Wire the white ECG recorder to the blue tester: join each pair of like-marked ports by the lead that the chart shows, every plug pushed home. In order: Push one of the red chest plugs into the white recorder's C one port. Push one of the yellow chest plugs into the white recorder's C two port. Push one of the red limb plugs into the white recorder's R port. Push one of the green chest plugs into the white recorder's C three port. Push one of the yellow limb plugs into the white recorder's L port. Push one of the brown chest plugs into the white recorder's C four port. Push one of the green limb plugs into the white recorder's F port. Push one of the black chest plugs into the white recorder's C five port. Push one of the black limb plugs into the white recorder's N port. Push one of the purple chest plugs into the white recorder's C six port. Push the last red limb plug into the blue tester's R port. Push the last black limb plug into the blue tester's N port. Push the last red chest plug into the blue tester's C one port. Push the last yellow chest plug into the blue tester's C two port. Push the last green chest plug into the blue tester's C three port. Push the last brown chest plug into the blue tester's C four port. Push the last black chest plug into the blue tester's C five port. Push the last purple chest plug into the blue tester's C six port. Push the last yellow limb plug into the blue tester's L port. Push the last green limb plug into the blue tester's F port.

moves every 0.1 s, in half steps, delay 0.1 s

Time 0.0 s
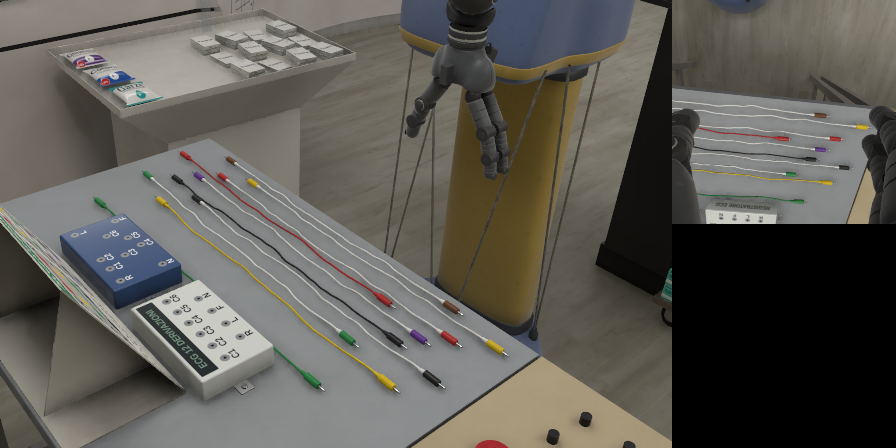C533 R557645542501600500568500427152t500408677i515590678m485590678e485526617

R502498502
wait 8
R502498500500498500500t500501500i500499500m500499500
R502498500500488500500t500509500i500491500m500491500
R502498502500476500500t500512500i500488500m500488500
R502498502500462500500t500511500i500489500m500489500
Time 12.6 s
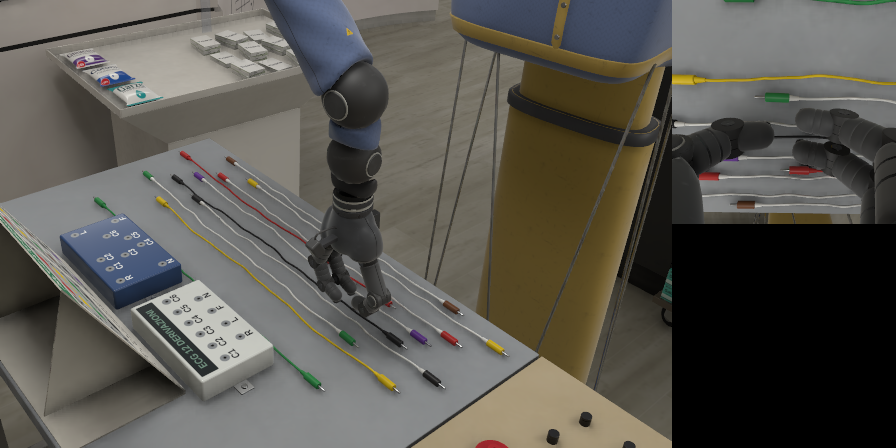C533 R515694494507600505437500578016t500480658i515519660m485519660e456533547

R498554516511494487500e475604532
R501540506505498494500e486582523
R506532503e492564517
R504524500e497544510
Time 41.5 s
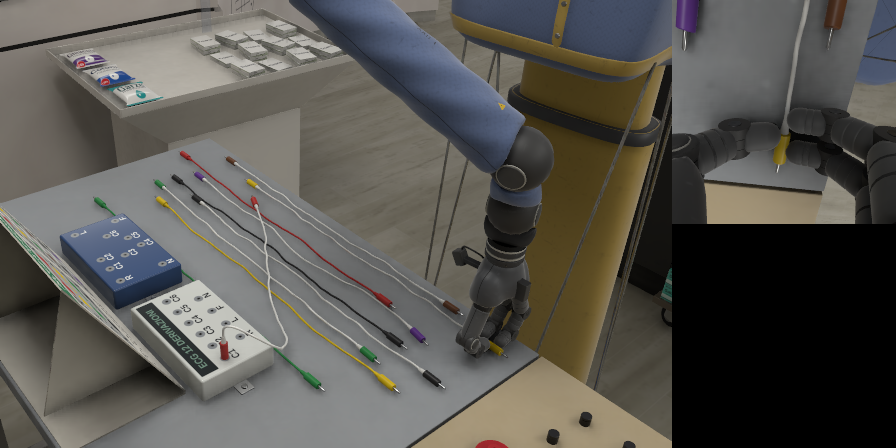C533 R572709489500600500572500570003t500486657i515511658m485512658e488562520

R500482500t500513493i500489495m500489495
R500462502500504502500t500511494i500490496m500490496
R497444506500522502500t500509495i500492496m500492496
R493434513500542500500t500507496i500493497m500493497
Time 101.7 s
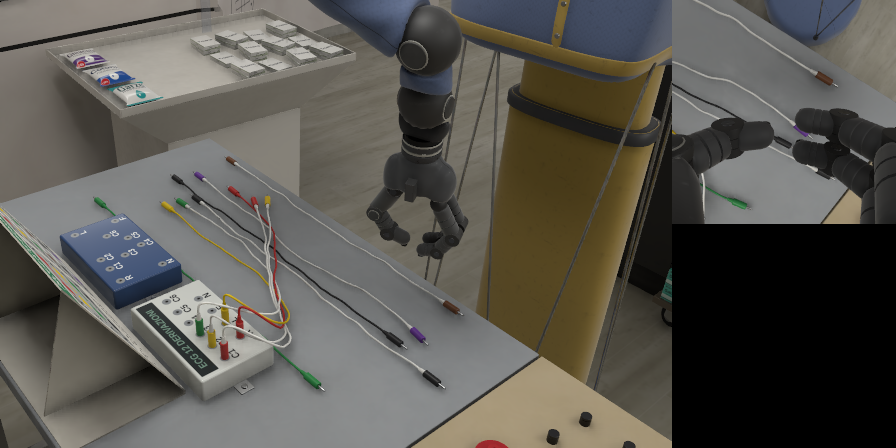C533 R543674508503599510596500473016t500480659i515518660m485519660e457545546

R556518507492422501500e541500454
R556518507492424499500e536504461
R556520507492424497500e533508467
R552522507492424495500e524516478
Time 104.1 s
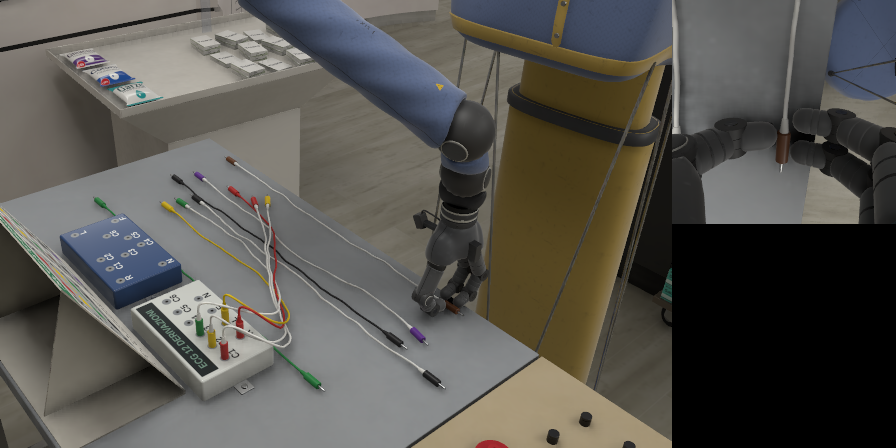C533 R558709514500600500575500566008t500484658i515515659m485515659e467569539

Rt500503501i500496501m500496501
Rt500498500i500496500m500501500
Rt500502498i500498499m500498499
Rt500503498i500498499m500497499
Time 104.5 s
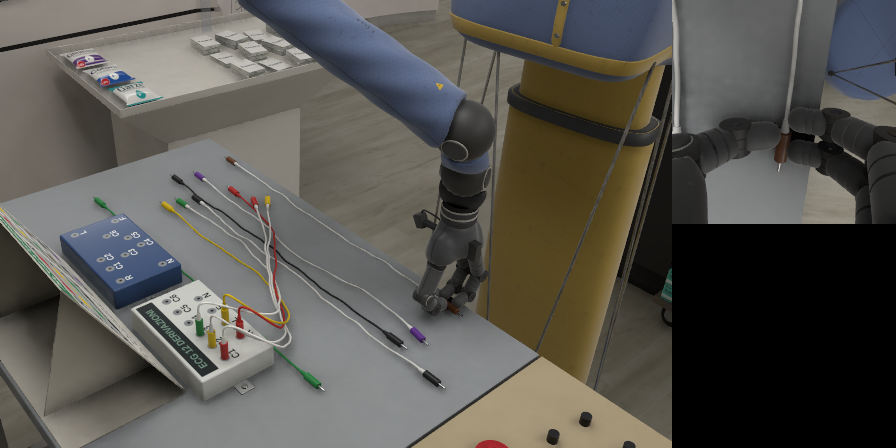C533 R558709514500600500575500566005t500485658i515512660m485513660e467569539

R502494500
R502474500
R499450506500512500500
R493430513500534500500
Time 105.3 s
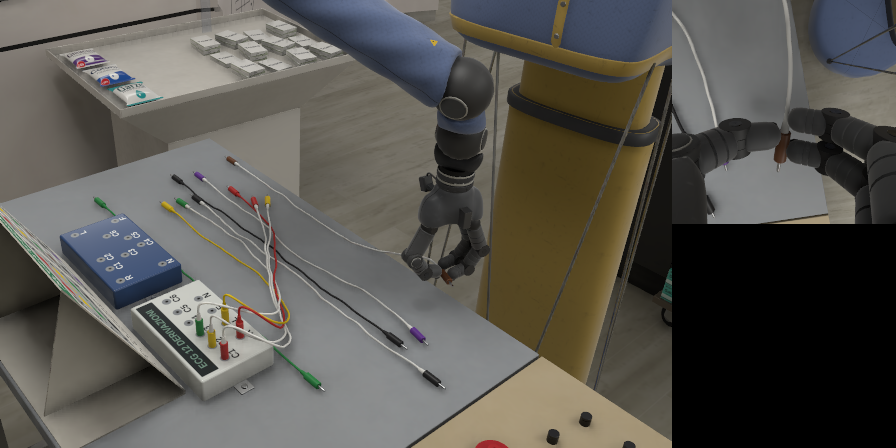C533 R553690518500600500596500528004t500486658i515512660m485513660e459558545

R437458482512582499500e457472548
R429466471514580497500e459474550
R425470467515580495500e456480558
R423472466515580495500
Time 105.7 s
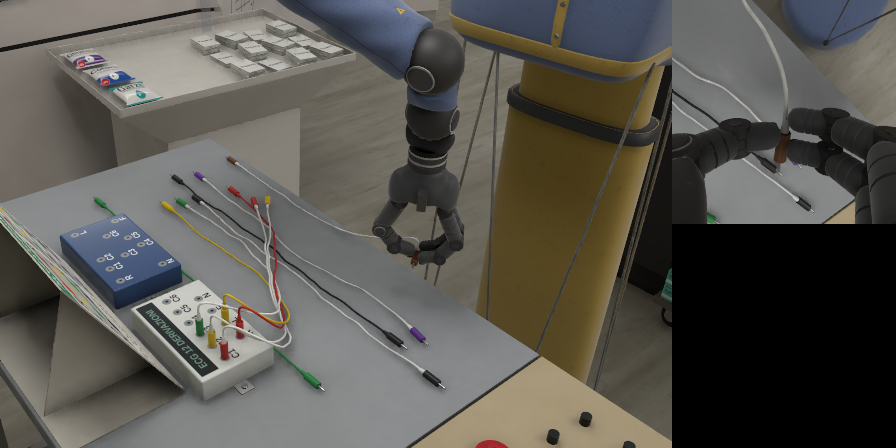C533 R539682514503600508595499469004t500486658i515512660m485513660e449553556

R421470466513580493500
R421470468511580489500
R419472468509580487500
R421472470509578487500e457506588
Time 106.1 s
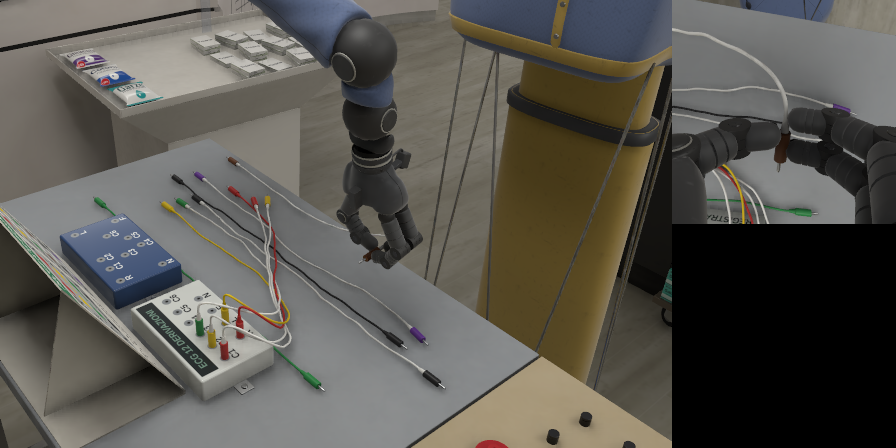C533 R521676507516598512560500420004t500486658i515512660m485513660e440553573

R419476470508578483500e461514593
R415478470504576478500e459520609
R410482473501574472500e462534621
R406484475497574466500e467544631
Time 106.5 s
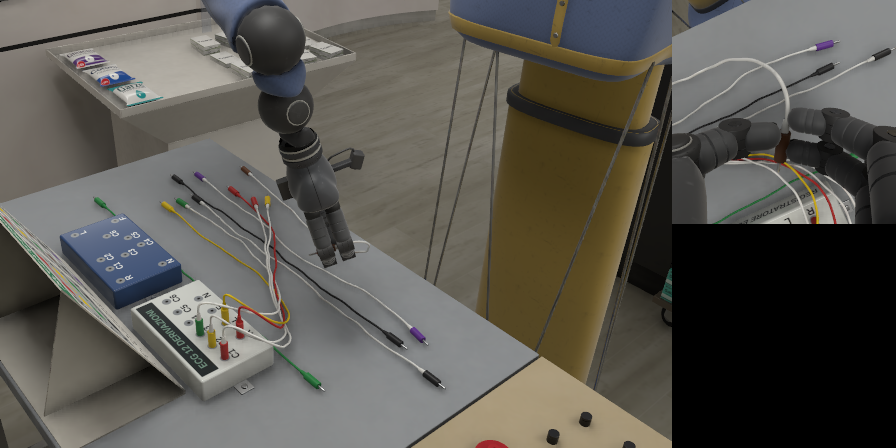C533 R503671500535594503508500400004t500486658i515512660m485513660e431557595

R404490476494572461500e474552638
R402494478486570458500e484562647
R402496478480568460500
R403498480474566461500
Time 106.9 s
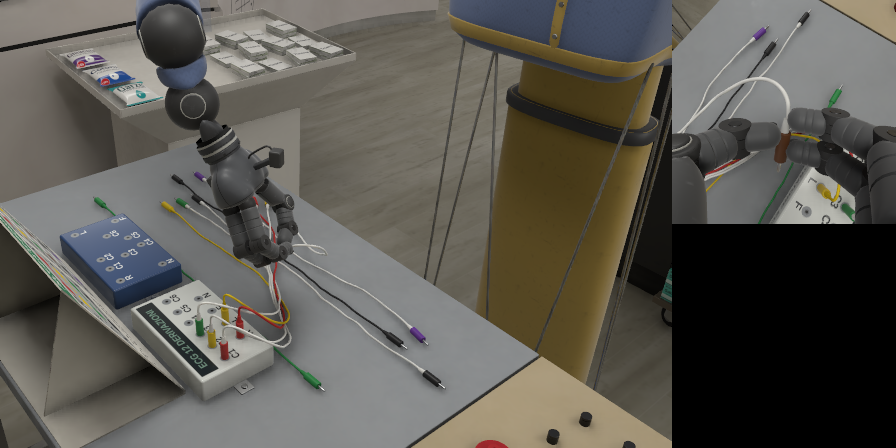C533 R483669494554580475457501410004t500486658i515512660m485513660e428568624

R411500481469564465500
R415498482467560471500
R423498482466558475500e527564613
R437508484464552478500e527556589
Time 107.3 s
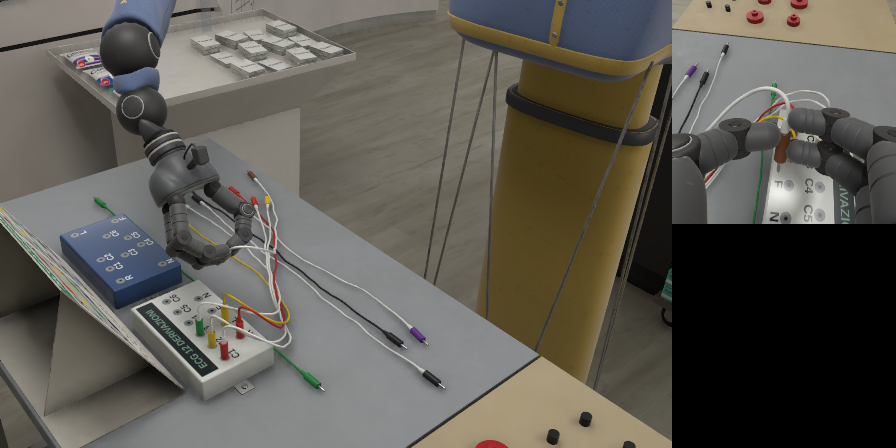C533 R465668490553561441425500433004t500486658i515512660m485513660e431579644

R449516487462548482500
R457522490461542484500
R476536496459534484500
R494550497457526486500e550600519
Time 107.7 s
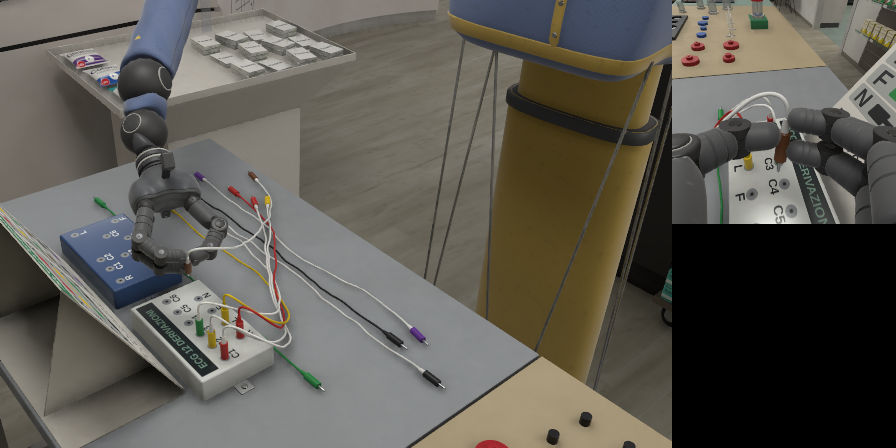C533 R450671486534534412407500464004t500486658i515512660m485513660e439596662

R504556498459520490500e552602501
R508550499463518492500e559604496
R510540499470514495500
R510522501
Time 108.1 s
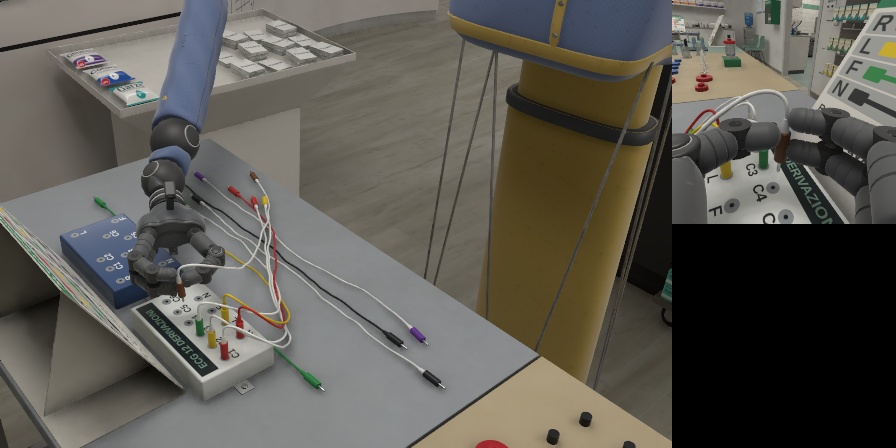C533 R449681486523508403403500477004t500486658i515512660m485513660e449614662

R508506499494504499500
hold
R506498499498502500500
R504496498
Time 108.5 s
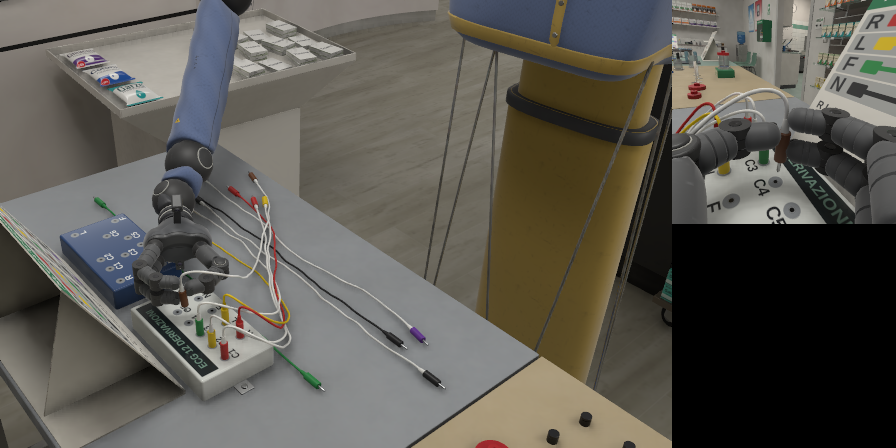C533 R450683486521503402402500479004t500486658i515512660m485513660e451616662

hold
hold
hold
R504496498
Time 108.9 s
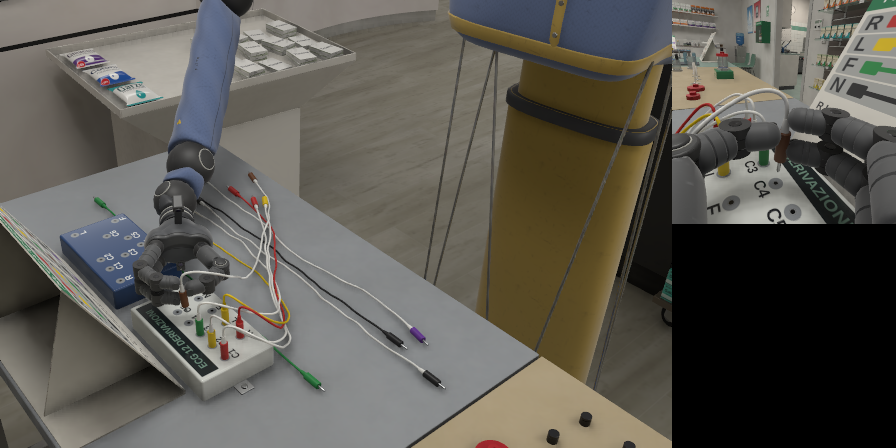C533 R450683486520503402402500480004t500486658i515512660m485513660e451617661

hold
hold
hold
R504498500
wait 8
R502508502
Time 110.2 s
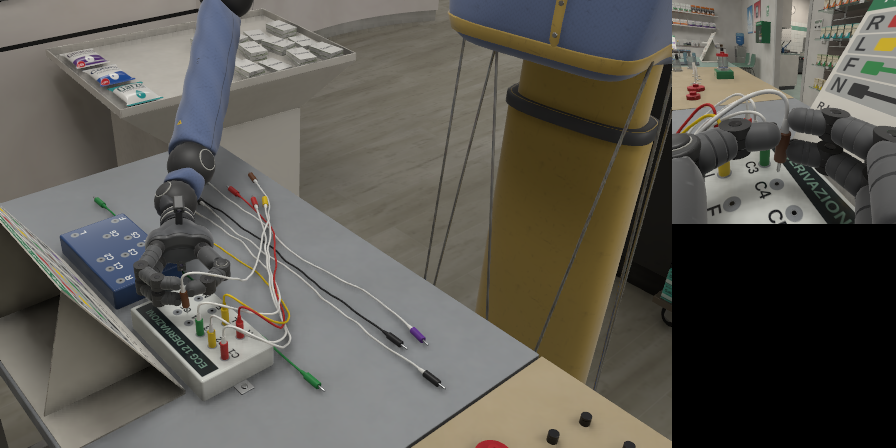C533 R450683486520503402402500480004t500486658i515512660m485513660e451617661

R502518504
R504518500
R503512494
R503508492
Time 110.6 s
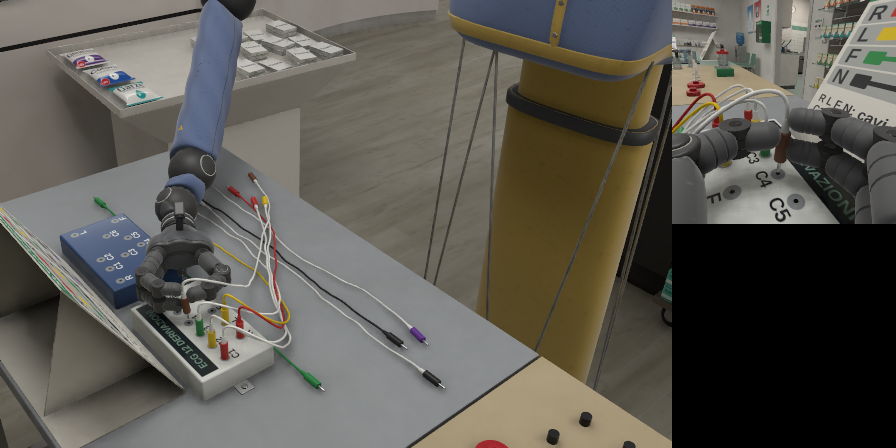C533 R450687486520502402402500479004t500486658i515512660m485513660e452619660

R505506494
R506504501500500504500
R505504507499500508500
R505504507499500508500
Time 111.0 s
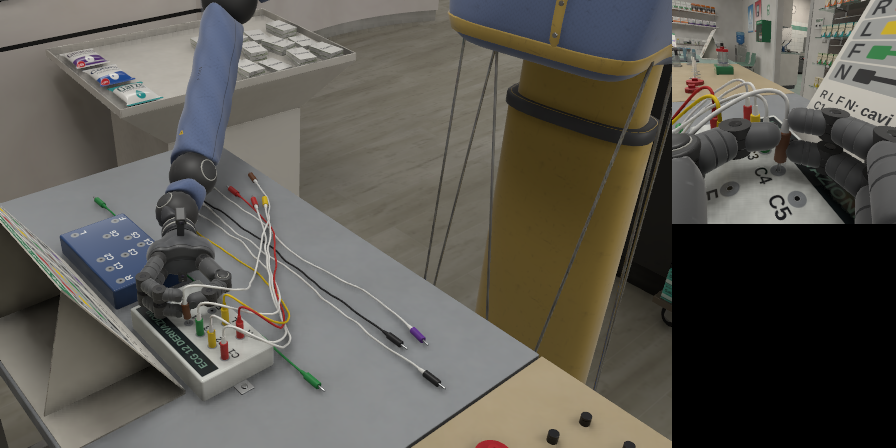C533 R450689485520503402402497479004t500486658i515512660m485513660e453620659

R506506505499500506500
hold
R502502500i500497499
Rt500503499m500497499
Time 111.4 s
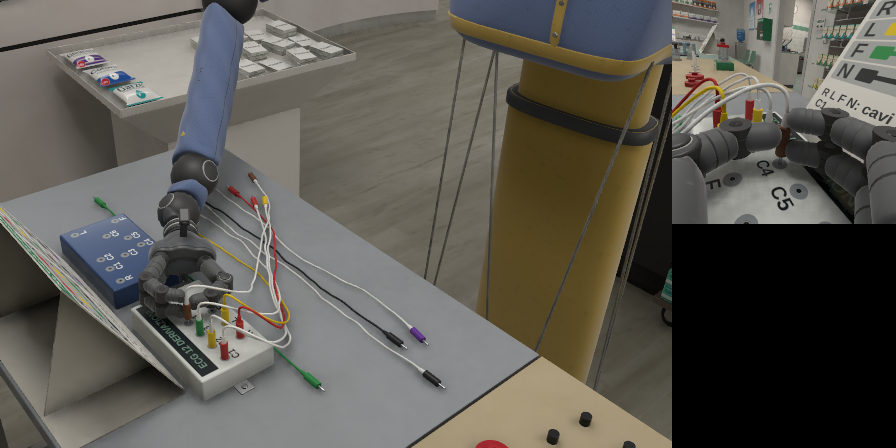C533 R451690486520503402402495479003t500486658i515512660m485512660e453620659

Rt500504498
Ri500496498m500496498
R502502500t500505497
R502506500t500506497
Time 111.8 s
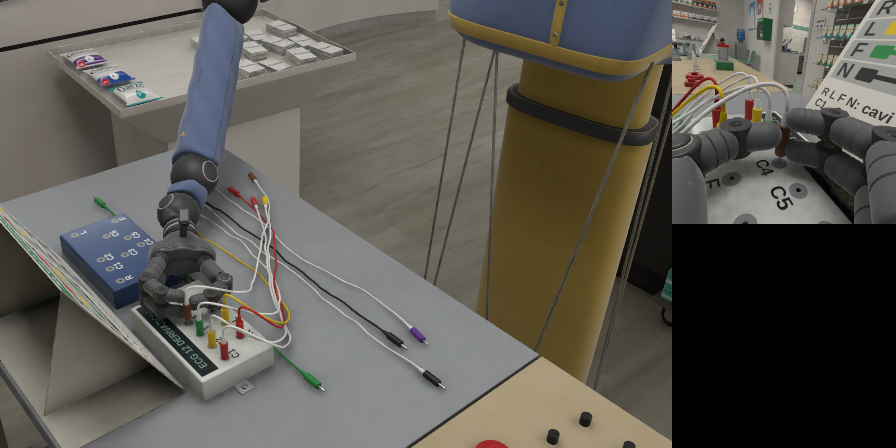C533 R451690486520503402402495479003t500486658i515511660m485512660e453620659

R504506500
Rt500507496i500495497m500495497
hold
hold
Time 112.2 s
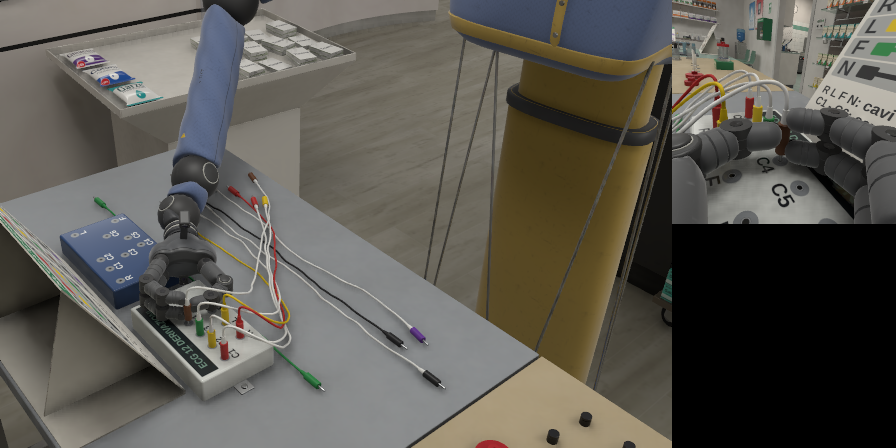C533 R451691486520503402402495479002t500486659i515511660m485512660e453620659

R502506500t500508495i500494497m500494497
R502512500
R502516500
R502518502t500510494i500493496m500493496
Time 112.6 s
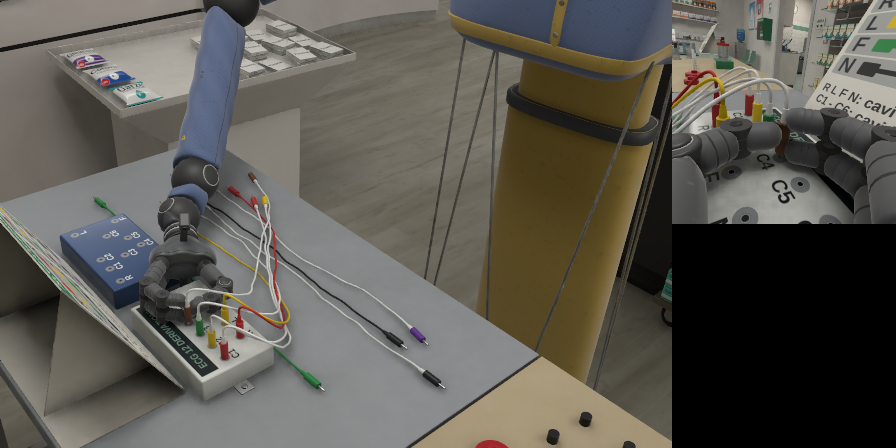C533 R451692486520502402402494479002t500486658i515511660m485512660e454622658

R502520502
R502522502
R502522504t500511494i500491496m500492496
hold
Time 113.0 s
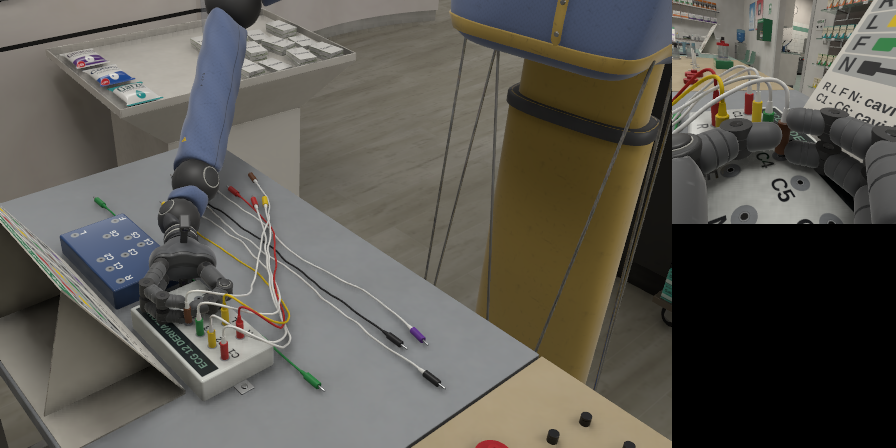C533 R451692486520502402402494480002t500486659i515511660m485511659e454622658

R502514504
R504508504t500512492i500490494m500491495
R504506502
hold
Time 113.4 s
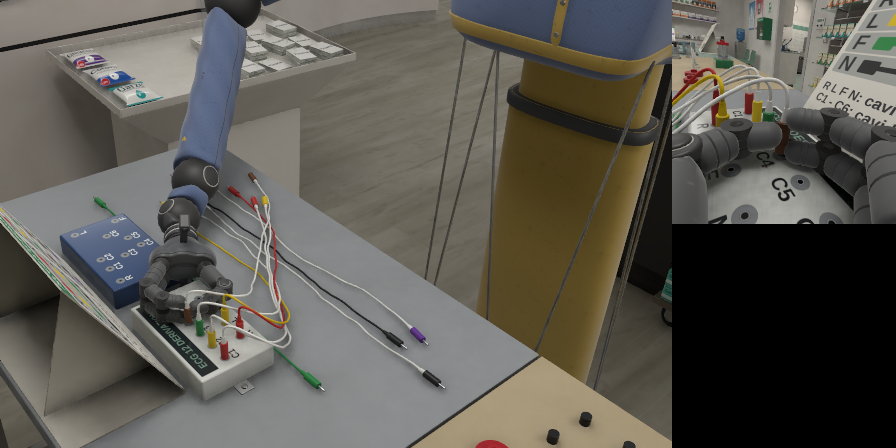C533 R451692486520503402402495480002t500487659i515511660m485511660e454622658

Rt500513491i500489494m500490494
hold
Rt500514491i500488494m500489494
R502502502
R502500502t500511493i500491495m500491495e496496498
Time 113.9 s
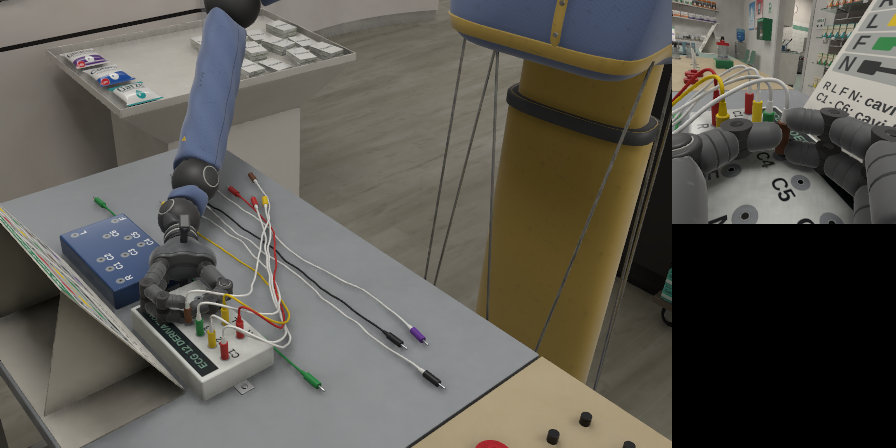C533 R451692486520503402402495480002t500487659i515511660m485511660e454622658

R502498502t500504498i500497499m500497499
Rt500499500i500501500m500501500
Rt500498500i500503500m500503500
Rt500496500i500504500m500504500
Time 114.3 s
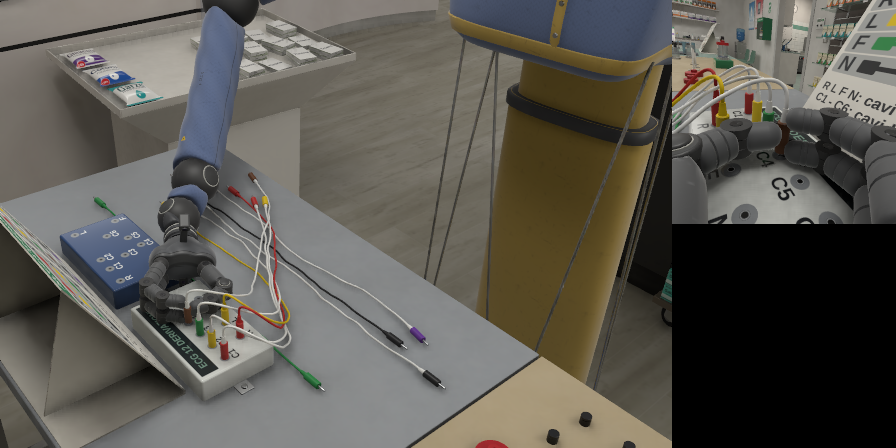C533 R451692486520503402402495480003t500486659i515511660m485512660e453621658

Rt500495500i500505500m500505500
Rt500495500i500507501m500505500
Ri500505500
Rm500503500
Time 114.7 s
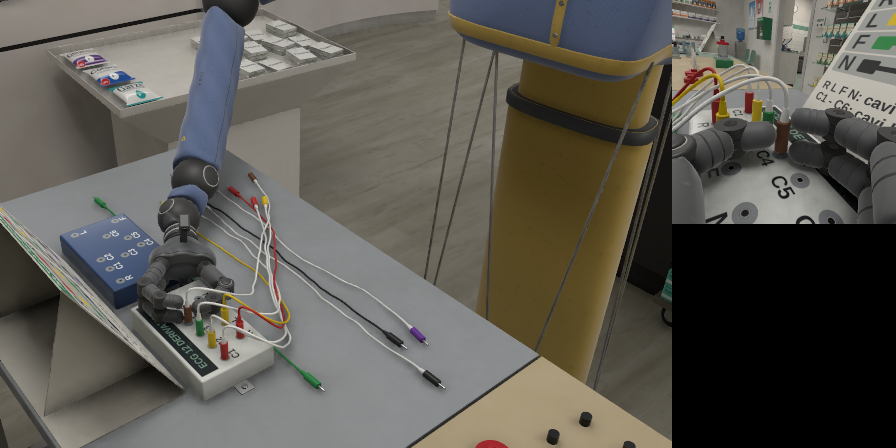C533 R451692486520503402402495480014t500481659i515517660m485517660e453621658

hold
R504496498m500502501
R503488492501500494500m500501500
R503480486503500490500m500500501
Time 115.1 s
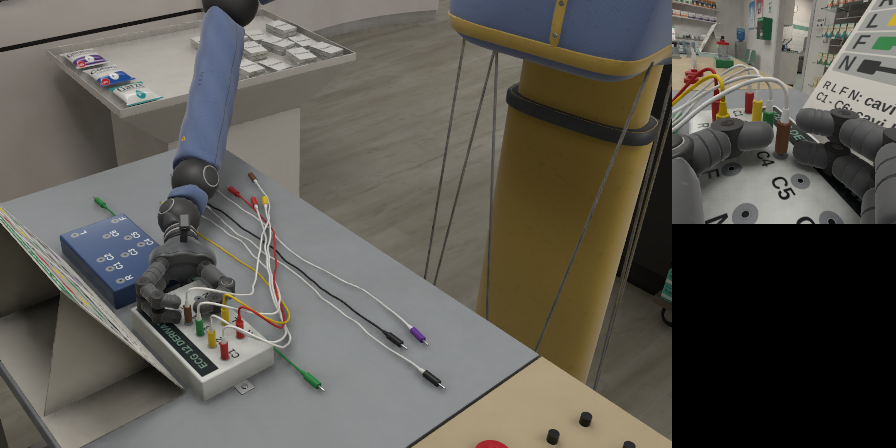C533 R451692485520503402402496480017t500479659i515519660m485519660e453621658

R503484490503500492500m500499500
Rt500505500i500496500m500496500
R502496500m500495500
Rt500505500i500495500m500495500
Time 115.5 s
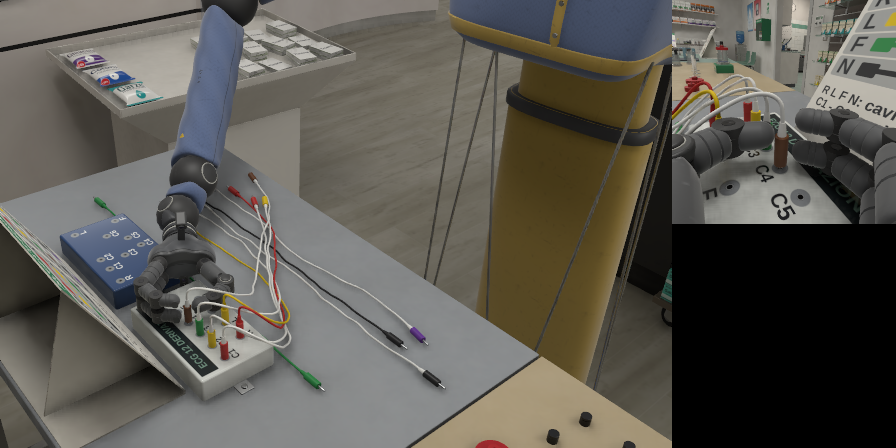C533 R451690484521503402402500479011t500483659i515517660m485516660e453621658

Rt500499500i500495500m500495500
Ri500495500m500499499
Ri500495500m500500499
Ri500495500
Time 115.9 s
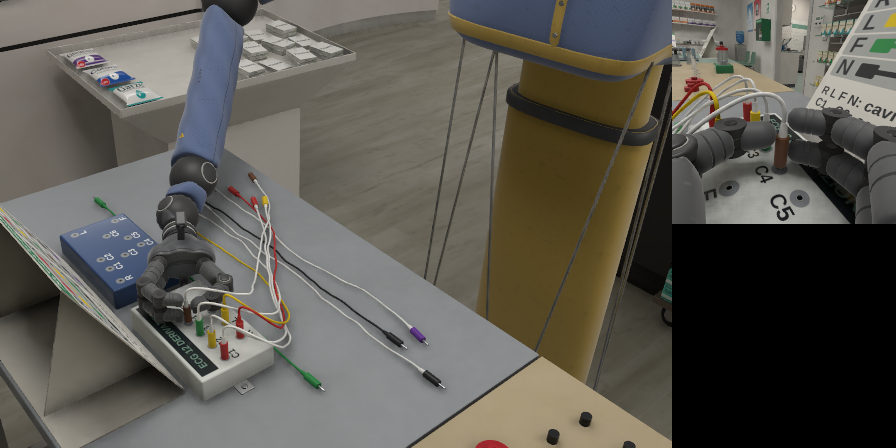C533 R451690484521503402402500479009t500482659i515511660m485514660e453621658

Rt500501499i500500499m500499500
Rt500508495i500496497m500494497
Rt500514492i500492494m500489495
R502498500t500512494i500492496m500491496
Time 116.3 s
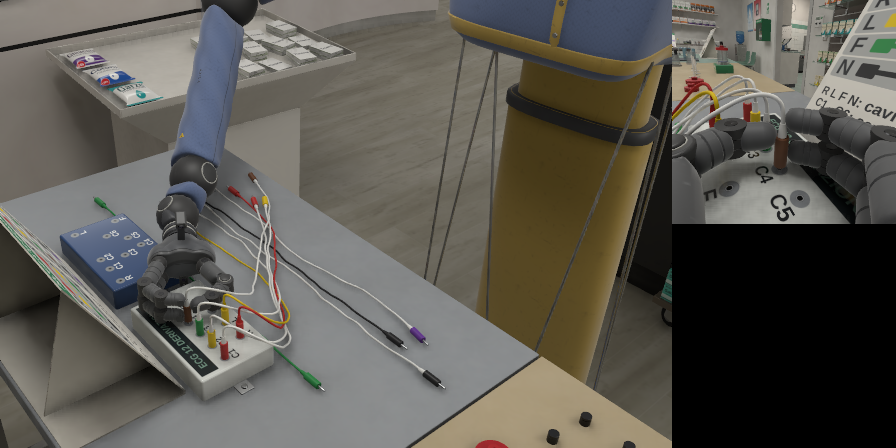C533 R451690484521503402402500479005t500484657i515510659m485513659e453621658

Rt500512494i500491496m500490495
Rt500512494m500490495
Rt500513493i500489495m500489494
Rt500515492i500488494m500487494
Rt500517490i500486493m500485492
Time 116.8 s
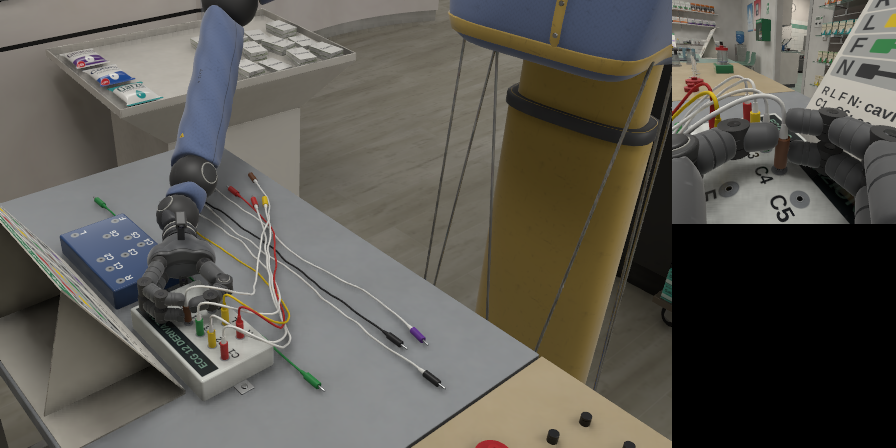C533 R451690484520503402402500480003t500485657i515510659m485513659e453621658

R502504500
R502510500
R504516502i500486492
R504520502
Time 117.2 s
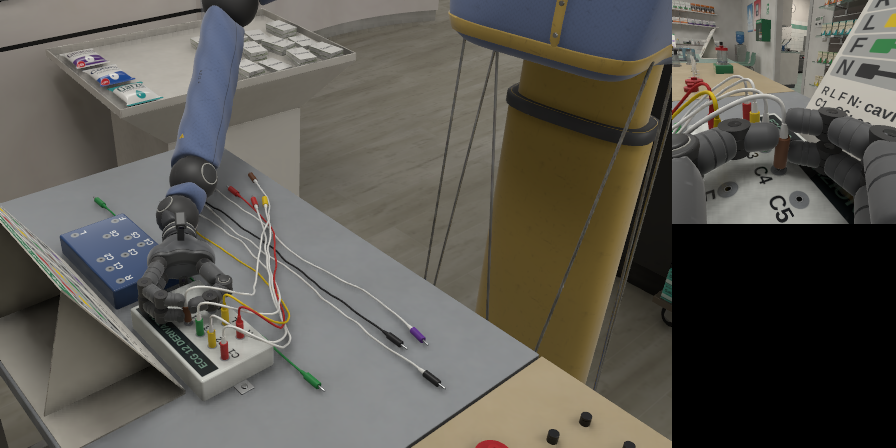C533 R451690484520503402402500480003t500485657i515510659m485512660e453621657

R502522502
R502518500
hold
R502516502
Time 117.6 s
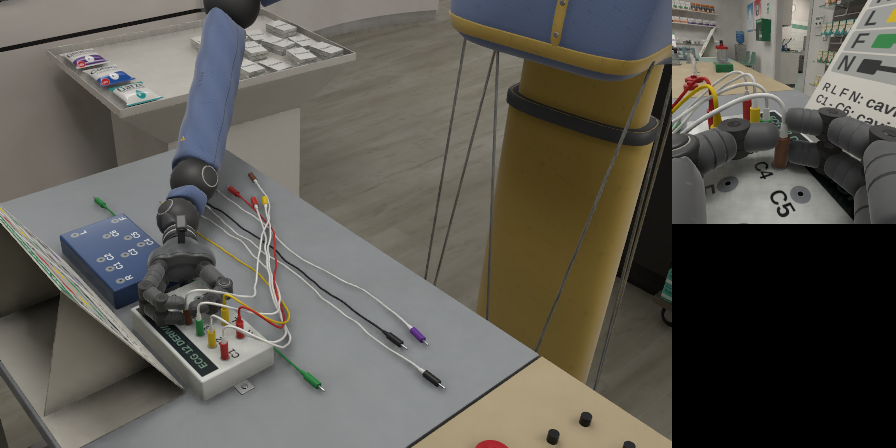C533 R451691484520503402402500480003t500485657i515510659m485512660e454622657

R502510502
R502502504
hold
R502502502
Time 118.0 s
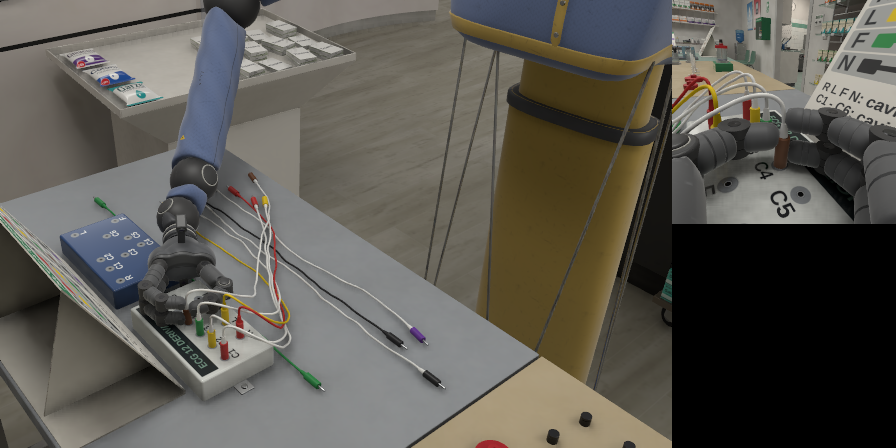C533 R451691484520504402402500480003t500485657i515509659m485512660e454622657

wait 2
Rt500515491i500488493m500487493
Rt500506496i500497497m500495496
Rt500496500i500507500m500505499
Rt500493501i500511500m500508500
Rt500493502i500511501m500509501
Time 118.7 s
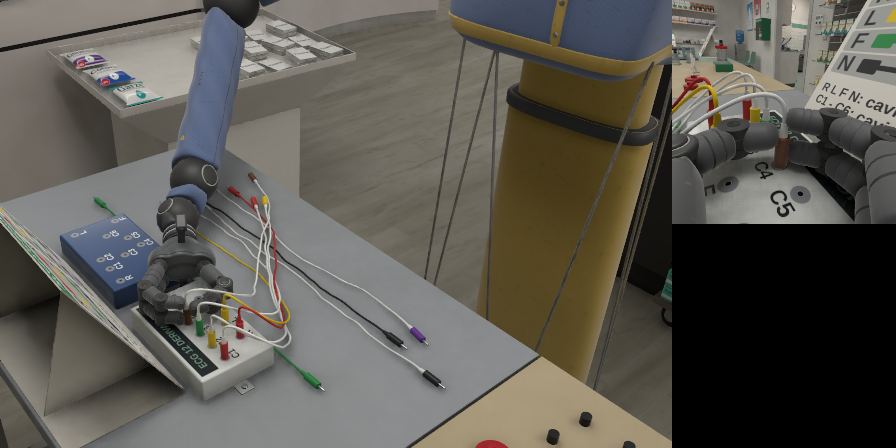C533 R451691484520503402402500480008t500483657i515512659m485514659e454622657

Rt500494501i500507501m500506501
Rt500498501i500502501m500504501
hold
R503496506t500501500
